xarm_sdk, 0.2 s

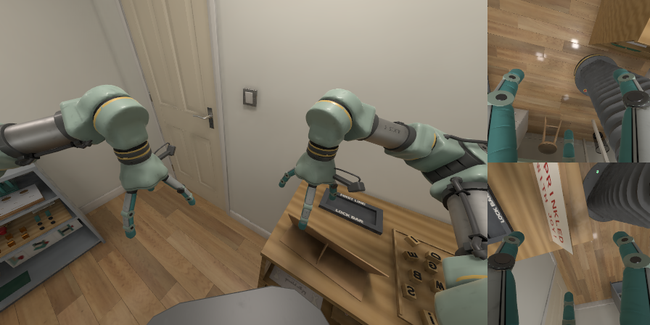R 392 -224 1078, -1 0 -100, 0 100 0, 142, tips 0 -82 147, 71 41 147, -71 41 147. L 425 165 1087, 0 0 -100, 0 -100 0, 142, tips 0 82 147, 71 -41 147, -71 -41 147. Base. Head -9 36. Camera 119 -8 1424, 80 -13 -59, -15 -99 0
right.set_servo_cartesian([392.3, -224.4, 1077.5, -179.7, -0.3, -180.0])
right.set_gripper_position(850)
right.move_thumb(0.0, -81.8, 146.7)
right.move_index(70.7, 40.8, 146.7)
right.move_middle(-70.7, 40.8, 146.7)
left.set_servo_cartesian([424.8, 165.3, 1087.0, 179.8, 0.2, 0.1])
left.set_gripper_position(850)
left.move_thumb(0.0, 82.0, 146.6)
left.move_index(71.1, -41.1, 146.5)
left.move_middle(-71.1, -41.0, 146.5)
base.move(0.0, 0.0, 0.0)
head.move(-8.8, 35.5)

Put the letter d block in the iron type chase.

right.set_servo_cartesian([389.7, -227.6, 1077.8, -179.9, -0.1, -180.0])
left.set_servo_cartesian([422.1, 162.0, 1088.6, 180.0, 0.1, 0.0])
base.move(1.0, 0.7, 0.1)
